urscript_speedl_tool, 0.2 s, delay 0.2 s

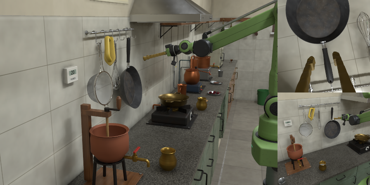R 53 237 1903, -90 28 35, -36 1 -93, 50. Camera 787, 0 24 97, 100 0 0

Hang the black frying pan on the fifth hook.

halt
